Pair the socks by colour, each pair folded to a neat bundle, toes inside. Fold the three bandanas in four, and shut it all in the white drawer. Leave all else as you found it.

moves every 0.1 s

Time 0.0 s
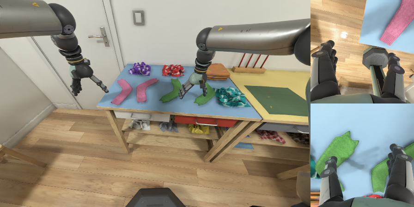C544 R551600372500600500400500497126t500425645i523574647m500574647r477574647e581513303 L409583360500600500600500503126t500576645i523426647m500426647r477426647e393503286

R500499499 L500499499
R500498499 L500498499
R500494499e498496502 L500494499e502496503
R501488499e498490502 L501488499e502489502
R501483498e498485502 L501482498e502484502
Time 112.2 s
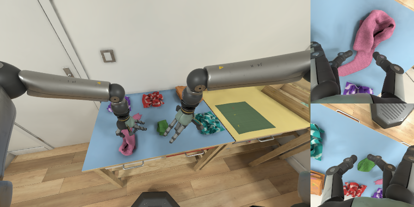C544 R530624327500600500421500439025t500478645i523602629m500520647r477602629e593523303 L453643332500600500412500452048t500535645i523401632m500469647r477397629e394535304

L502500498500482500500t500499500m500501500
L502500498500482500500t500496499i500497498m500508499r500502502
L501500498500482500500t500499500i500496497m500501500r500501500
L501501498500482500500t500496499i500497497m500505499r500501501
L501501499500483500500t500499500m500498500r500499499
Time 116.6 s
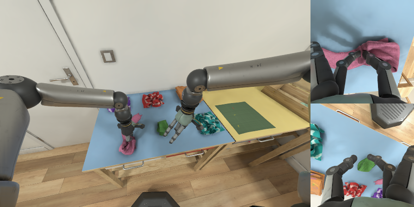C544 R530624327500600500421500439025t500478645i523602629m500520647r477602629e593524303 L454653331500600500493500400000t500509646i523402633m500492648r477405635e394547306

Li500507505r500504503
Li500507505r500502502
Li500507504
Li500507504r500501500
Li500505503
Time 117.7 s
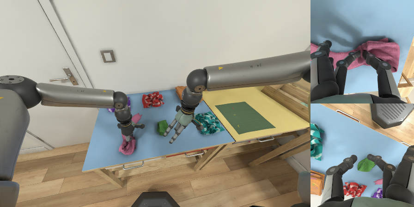C544 R530624327500600500421500439025t500478645i523602629m500520647r477602629e593524303 L454653331500600500493500400000t500509646i523422645m500492648r477417643e394547306

Lr500502501
hold
hold
Lr500502500
hold
Lr500502501
Lr500503501
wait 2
L500496499
L500492498
L500488497
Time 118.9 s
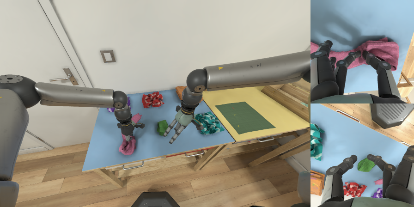C544 R530624327500600500421500439025t500478645i523602629m500520647r477602629e593524303 L455652331500600500493500400000t500509646i523422645m500492648r477423645e394546306

L499486497500501500500
L499485497
L500485498500501500500
L500485498
L499485497500501500500
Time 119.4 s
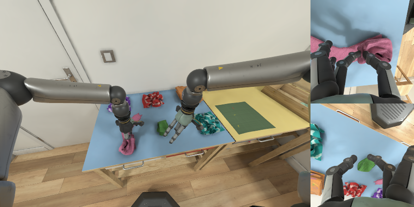C544 R530624327500600500421500439025t500478645i523602629m500520647r477602629e593524303 L454644330500600500492500400000t500509646i523422645m500492648r477423645e392542305

L499488498500501500500
L500491498
hold
L500498499
hold
hold
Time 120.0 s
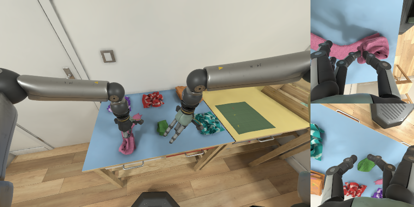C544 R530624327500600500421500439025t500478645i523602629m500520647r477602629e593524303 L454640330500600500491500400000t500509646i523422645m500492648r477423645e392540304

hold
hold
L500493496500502500500e499492498
L499486493500503500500
L498478490500504500500
L497473488500505500500e495479491
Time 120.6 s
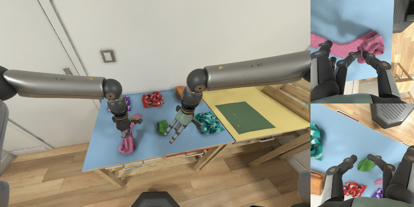C544 R530624327500600500421500439025t500478645i523602629m500520647r477602629e593523303 L454633327501600500486500401000t500509646i523422645m500492648r477423645e390535302

L498471488500505500500e499472490
L498470489500505501500e499475490
L498471490499505501500e497482491
L498471492499505500500e498478489
L498470493500506500500e500473486
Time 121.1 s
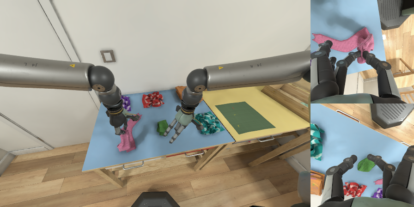C544 R530624327500600500421500439025t500478645i523602629m500520647r477602629e593524303 L453617322500600500476500403000t500509646i523422645m500492648r477423645e388522295

L498469494500506500500e500476486
L499470495499506500500e500483489
L499470497500507500500e502479487
L498470498500507500500e504475484
L499470497500507501500e504479486
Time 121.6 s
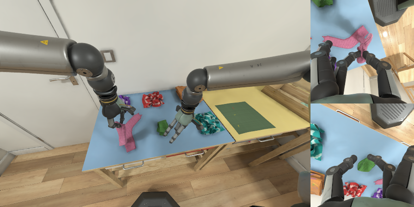C544 R530624327500600500421500439025t500478645i523602629m500520647r477602629e593524303 L452600320501600500464501407000t500509646i523422645m500492648r477423645e388508287

L499470497500507501500e504481487
L499469497499507500500e506477483
L499468498499508500500e506478483
L499470498500507500500e505485487
L499475499500506500500
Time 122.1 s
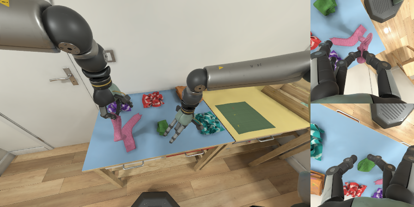C544 R530624327500600500421500439025t500478645i523602629m500520647r477602629e593524303 L451583320501600500451500413000t500509646i523422645m500492648r477423645e390497278

L500483499500504500500
L500491499
hold
hold
hold
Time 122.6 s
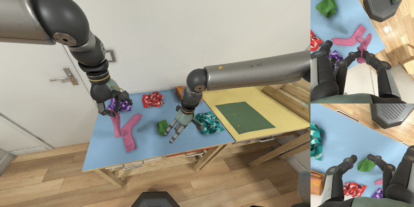C544 R530624327500600500421500439025t500478645i523602629m500520647r477602629e593524303 L451580320501600500449500414000t500509646i523422645m500492648r477423645e390496276

hold
hold
hold
hold
hold
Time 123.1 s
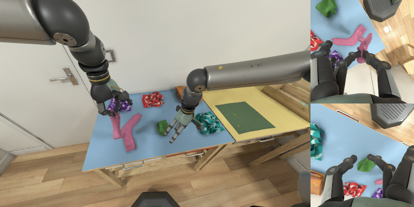C544 R530624327500600500421500439025t500478645i523602629m500520647r477602629e593524303 L451580320501600500449500414000t500509646i523422645m500492648r477423645e390496276

hold
hold
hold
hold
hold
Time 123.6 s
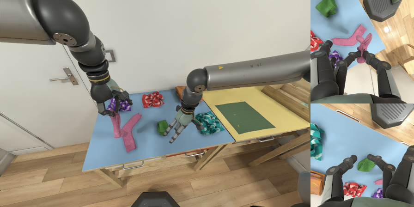C544 R530624327500600500421500439025t500478645i523602629m500520647r477602629e593524303 L451580320501600500449500414000t500509646i523422645m500492648r477423645e390496276

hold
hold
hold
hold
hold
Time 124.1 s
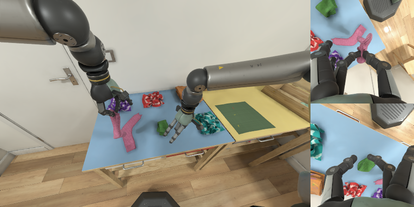C544 R530624327500600500421500439025t500478645i523602629m500520647r477602629e593524303 L451580320501600500449500414000t500509646i523422645m500492648r477423645e390496276

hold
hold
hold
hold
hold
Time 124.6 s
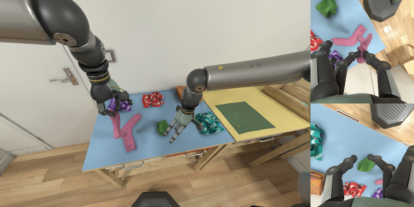C544 R530624327500600500421500439025t500478645i523602629m500520647r477602629e593524303 L451580320501600500449500414000t500509646i523422645m500492648r477423645e390496276

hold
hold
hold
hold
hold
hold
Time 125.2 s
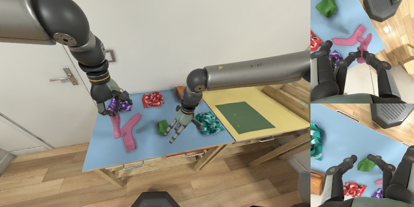C544 R530624327500600500421500439025t500478645i523602629m500520647r477602629e593524303 L451580320501600500449500414000t500509646i523422645m500492648r477423645e390496276

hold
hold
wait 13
L500500498500504500500
L500500498500509500500
L500501497500513500500
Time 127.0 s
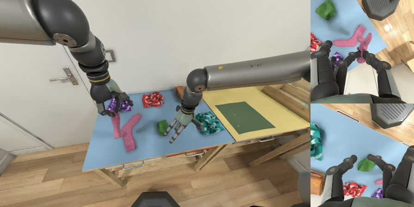C544 R530624327500600500421500439025t500478645i523602629m500520647r477602629e593524303 L451580319501600500441500419000t500509646i523422645m500492648r477423645e390496276

L500501497500516500500
L500501497500517500500e503497499
L500501496500518500500
L500501496500518500500
L500501497500518500500
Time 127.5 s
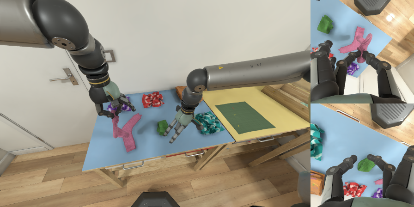C544 R530624327500600500421500439025t500478645i523602629m500520647r477602629e593524303 L451581318500600500418500443000t500509646i523422645m500492648r477423645e390495275

L499502497500517500500
L499502496500517500500
L500501496500518500500
L500501496500518500500e503497499
L500502496500517500500e503497498
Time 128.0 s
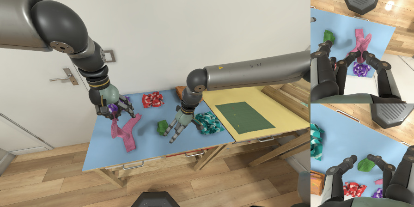C544 R530624327500600500421500439025t500478645i523602629m500520647r477602629e593524303 L451583317500600500404500473000t500509646i523422645m500492648r477423645e390495274

L500502497500517500500
L499503497500517500500
L499503496500518500500
L500502496500518500500
L500502497500517500500
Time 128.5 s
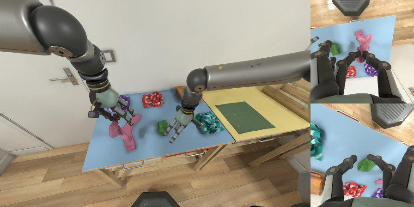C544 R530624327500600500421500439025t500478645i523602629m500520647r477602629e593524303 L451584316500600500400500507000t500508646i523422645m500492648r477423645e390494273

L500503497500517500500
L500503496500518500500e502498499
L500503496500518500500e503497499
L499503496500517500500
L500504497500518500500
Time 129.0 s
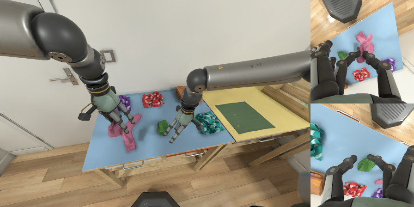C544 R530624327500600500421500439025t500478645i523602629m500520647r477602629e593524303 L451586314500600500408500540000t500508646i523422645m500492648r477423645e390494273

L500504497500518500500
L499504497500518500500
L499504496500517500500
L500504496500517500500e502499500
L500504496500518500500e502498500
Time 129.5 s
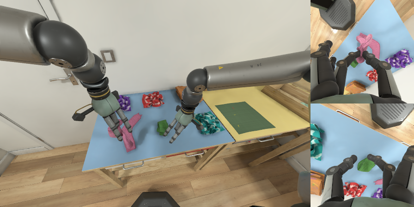C544 R530624327500600500421500439025t500478645i523602629m500520647r477602629e593524303 L451589313500600500427500568000t500508646i523422645m500492648r477423645e390494273

L500504497500518500500e501500501
L499504497500517500500e501501501
L499504497500514500500
L500502497500509500500
L500501498500505500500
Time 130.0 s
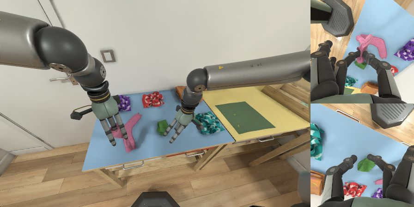C544 R530624327500600500421500439025t500478645i523602629m500520647r477602629e593523303 L450591312500600500446500584000t500508646i523422645m500492649r477423645e390494273

hold
hold
hold
hold
hold
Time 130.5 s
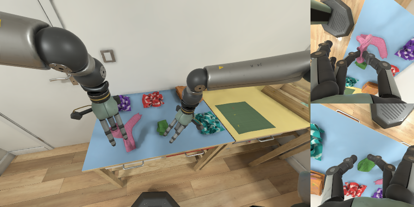C544 R530624327500600500421500439025t500478645i523602629m500520647r477602629e593523303 L450591312500600500447500585000t500508646i523422645m500492649r477423645e390494273

hold
hold
hold
hold
hold
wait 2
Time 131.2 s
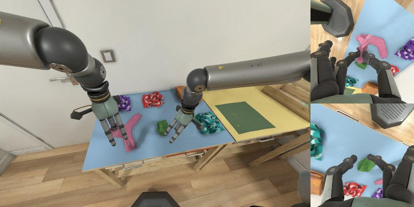C544 R530624327500600500421500439025t500478645i523602629m500520647r477602629e593523303 L450591312500600500447500585000t500508646i523422645m500492649r477423645e389494273

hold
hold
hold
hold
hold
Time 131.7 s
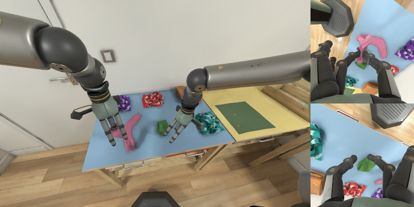C544 R530624327500600500421500439025t500478645i523602629m500520647r477602629e593523303 L450591312500600500447500585000t500508646i523422645m500492649r477423645e389494273

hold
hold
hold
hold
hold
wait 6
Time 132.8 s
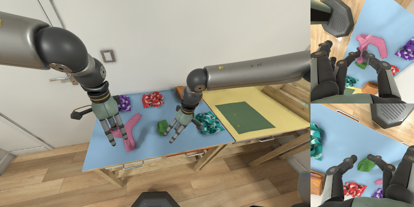C544 R530624327500600500421500439025t500478645i523602629m500520647r477602629e593523303 L450591312500600500447500585000t500508646i523422645m500492649r477423645e390494273

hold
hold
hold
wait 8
L500503499
L500508500
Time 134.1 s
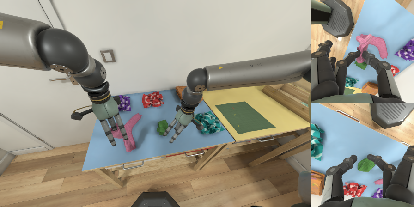C544 R530624327500600500421500439025t500478645i523602629m500520647r477602629e593523303 L450592312500600500447500585000t500508646i523422645m500492649r477423645e389494273

L499512502
L499515504
L499515505500501499500
L498513506
L497511508501502500500
